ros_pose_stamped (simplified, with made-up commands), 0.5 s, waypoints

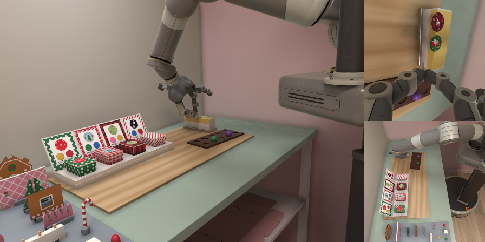R 634 231 122, 32 -53 -78, 41 -67 62, 0, tips 0 -12 176, 30 111 168, 0 8 179, -30 103 172. Base. Camera -497 637 371, 93 -29 -24, -31 -95 -5
pose: {position: {x: 0.6337, y: 0.2313, z: 0.1217}, orientation: {x: 0.908, y: 0.255, z: 0.088, w: 0.319}}
gripper: {position: 0.0000}
thumb: {thumb_x: 0.0000, thumb_y: -0.0117, thumb_z: 0.1757}
index: {index_x: 0.0303, index_y: 0.1108, index_z: 0.1684}
middle: {middle_x: 0.0000, middle_y: 0.0078, middle_z: 0.1787}
ring: {ring_x: -0.0303, ring_y: 0.1026, ring_z: 0.1723}
base: {forward: 0.0000, left: 0.0000, turn_left: 0.000}

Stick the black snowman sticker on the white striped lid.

pose: {position: {x: 0.5538, y: 0.3867, z: 0.1214}, orientation: {x: 0.918, y: 0.259, z: 0.080, w: 0.289}}
thumb: {thumb_x: 0.0000, thumb_y: -0.0072, thumb_z: 0.1740}
index: {index_x: 0.0303, index_y: 0.1120, index_z: 0.1678}
middle: {middle_x: 0.0000, middle_y: -0.0001, middle_z: 0.1747}
ring: {ring_x: -0.0303, ring_y: 0.1031, ring_z: 0.1722}
